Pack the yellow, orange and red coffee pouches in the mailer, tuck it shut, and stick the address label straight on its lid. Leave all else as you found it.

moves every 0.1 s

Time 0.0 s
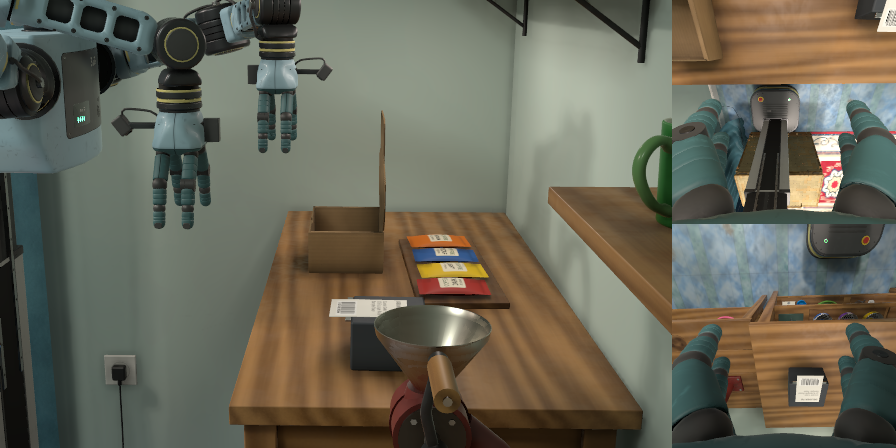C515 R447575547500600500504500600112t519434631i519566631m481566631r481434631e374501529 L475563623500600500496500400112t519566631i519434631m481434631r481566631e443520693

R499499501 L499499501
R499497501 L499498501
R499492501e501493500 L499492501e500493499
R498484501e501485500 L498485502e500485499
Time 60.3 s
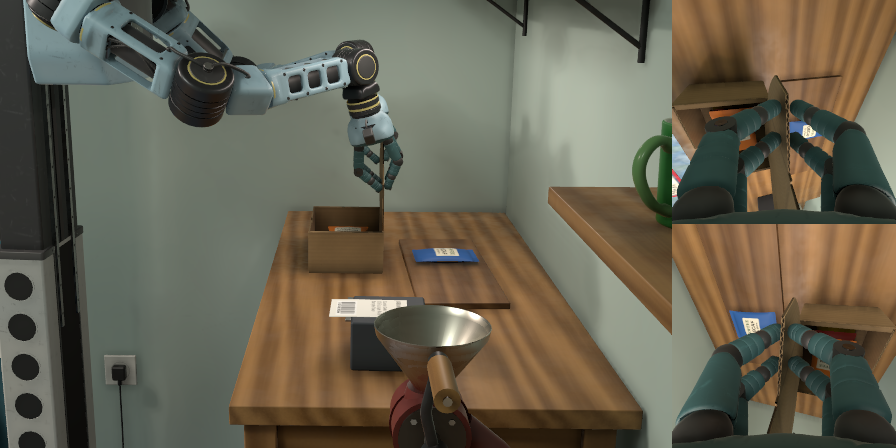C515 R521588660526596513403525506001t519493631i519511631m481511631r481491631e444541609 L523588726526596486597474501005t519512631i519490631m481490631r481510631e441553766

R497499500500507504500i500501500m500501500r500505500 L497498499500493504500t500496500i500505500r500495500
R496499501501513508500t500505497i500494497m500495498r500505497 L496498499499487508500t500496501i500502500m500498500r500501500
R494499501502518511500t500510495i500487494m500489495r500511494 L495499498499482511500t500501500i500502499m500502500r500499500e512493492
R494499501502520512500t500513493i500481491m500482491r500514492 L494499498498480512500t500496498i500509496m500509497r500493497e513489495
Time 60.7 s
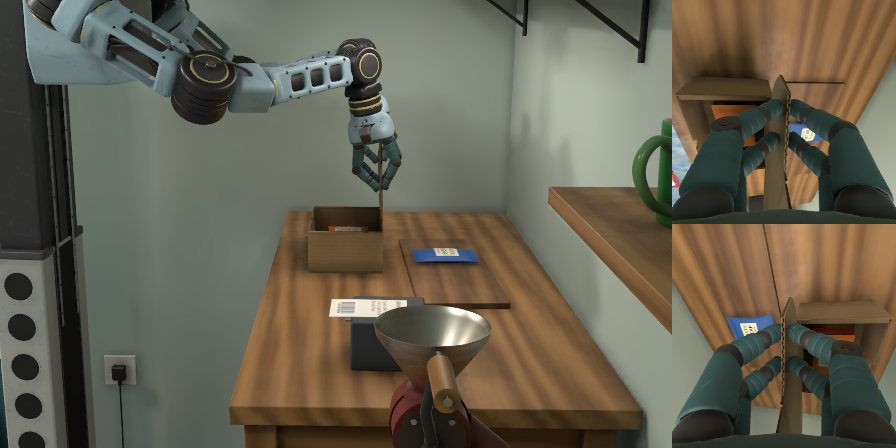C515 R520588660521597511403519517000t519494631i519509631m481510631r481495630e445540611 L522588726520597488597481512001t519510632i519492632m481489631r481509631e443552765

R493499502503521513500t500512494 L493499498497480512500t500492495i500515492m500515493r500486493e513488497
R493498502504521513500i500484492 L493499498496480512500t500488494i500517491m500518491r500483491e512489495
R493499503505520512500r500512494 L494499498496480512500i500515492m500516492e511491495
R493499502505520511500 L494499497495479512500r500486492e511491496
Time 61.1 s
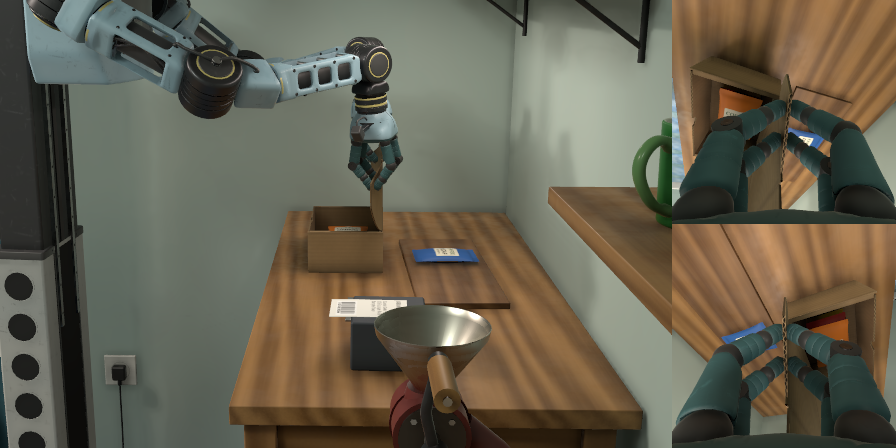C515 R518588661509599511408504540000t519495631i519508630m481509630r481495630e447538616 L520588725509599488594495535000t519509630i519496630m481492631r481506630e447549764

R494499502506520511500 L494499497494479512500
R494498503507521511500 L494499496493479511500r500486493
R494499503508521511500 L494498496492480511500
R493499504509521510500 L494499496492480510500
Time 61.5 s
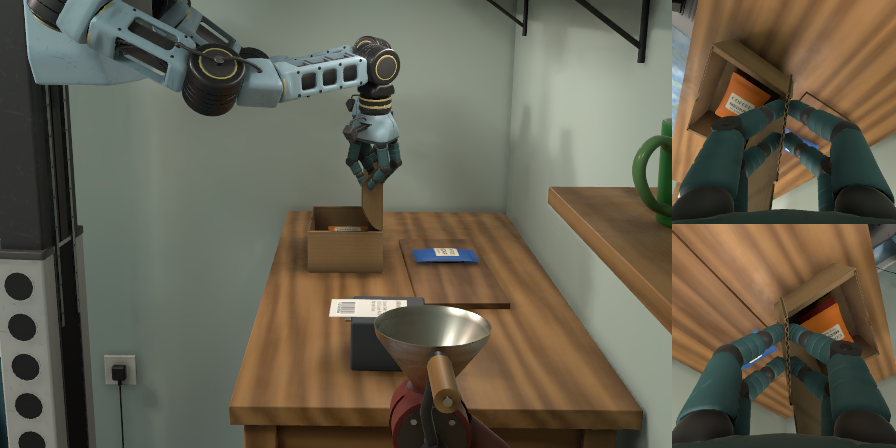C515 R517588661500598518421489560000t519495630i519508631m481509630r481495630e447538618 L519588725499598483582510556000t519509630i519495630m481491631r481505630e449547763

R492500503510521508500 L493499495491480509500
R492500504510521507500 L491500495490479507500
R490500504511521504500e489517494 L490501494489479504500
R489501505512520502500 L488501494488479502500
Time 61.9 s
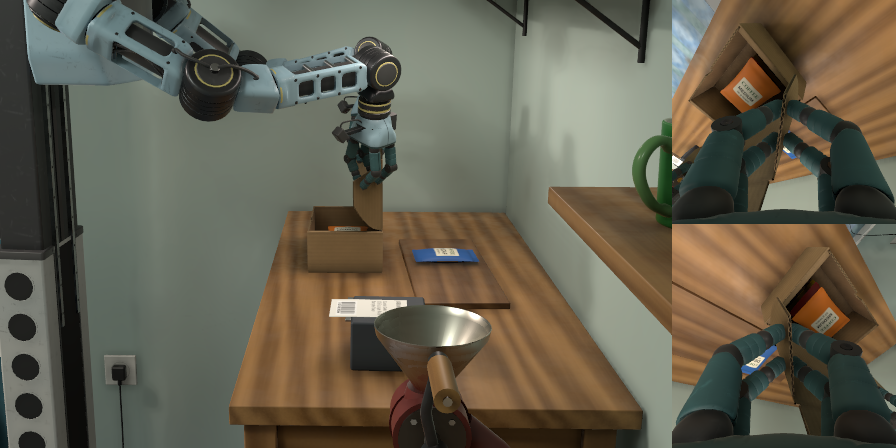C515 R515589663497596528438476575000t519495630i519509631m481509630r481495630e446541617 L517588723496596472565524572000t519508629i519495631m481492631r481506630e447549763

R488502505513520500500i500482491 L488502495487480501500
R488502505514520500500 L488502494486480500500
R488503505515520499500 L489503494485481499500
R489503505515519498500 L489503493485481498500t500491497i500517491m500517491
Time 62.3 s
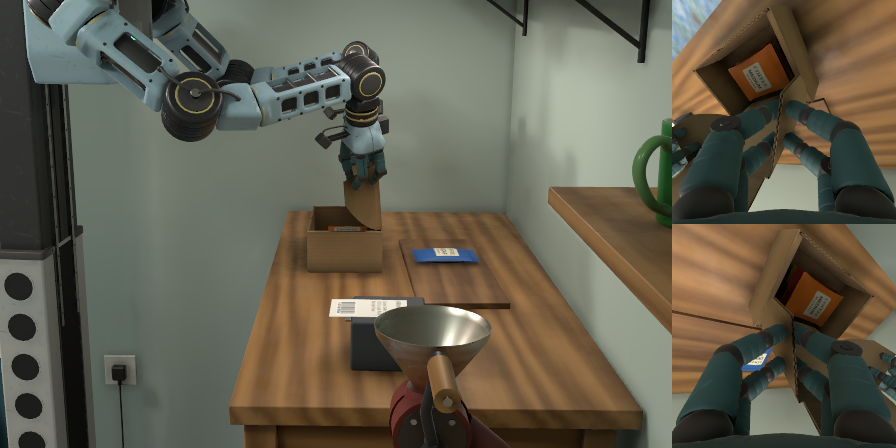C515 R511589665505591542457464583000t519496630i519510631m481510631r481495630e438550612 L513589722503591458547536581000t519508629i519494631m481491631r481506630e439555765

R489503506516519497500t500509496m500483491r500511494 L489504494484481497500e468522501
R490503506516518496500 L489504493484482496500e466523498
R490503506517518495500 L490504493483482495500
R491503506516518494500 L491504493484482494500
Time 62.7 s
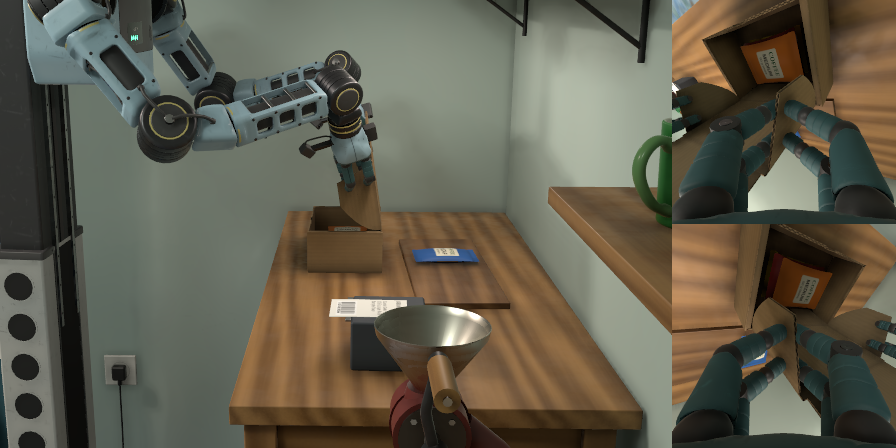C515 R509590667519582554474451583000t519496630i519510632m481510631r481495629e428558609 L511590720516582445531549582000t519507629i519493632m481491631r481506630e428562766

R490504506514518493500 L491505493486482493500
R490505506512517491500 L489505493488483491500
R486507505508512486500 L486508495491488486500t499493498m500519490
R483511504506506481500i500479489r500511496 L483512497494493480500
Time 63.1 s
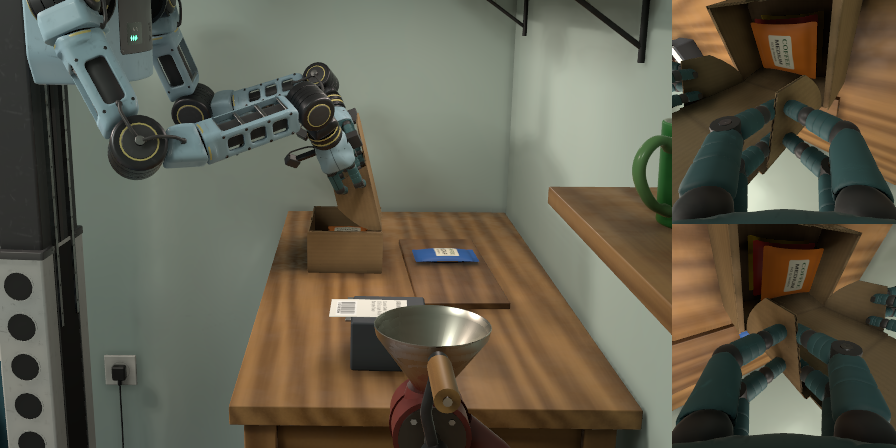C515 R506592668537573558485444581000t519495630i519511632m481512631r481495629e416565608 L508592718534572440520557580000t519507629i519492632m481490632r481506630e415568764

R480514502503502477500 L481515498497498477500
R480516501503499475500 L480517499498500475500
R481517501501498475500 L481518499499502475500
R482518501501497475500 L483519500499503475500t500493497i500520489
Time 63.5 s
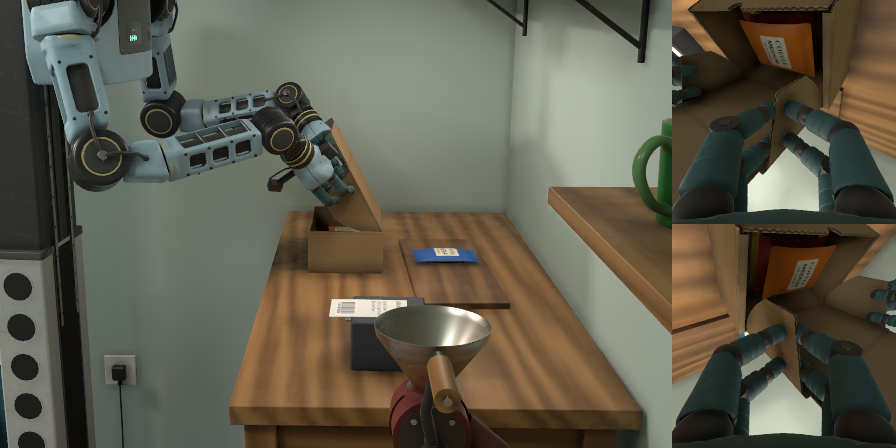C515 R501597669556560557472449581000t519495630i519511632m481512631r481495629e401570606 L502597718553560440532551580000t519507630i519492632m481490632r481506630e398570764

R483519501500495476500 L484520500500505475500
R484520500499494476500 L486520500501505475500
R486521500498494476500t500509497i500478488m500480490r500510496 L487521501502505475500
R488521500497494477500 L489521501503505477500
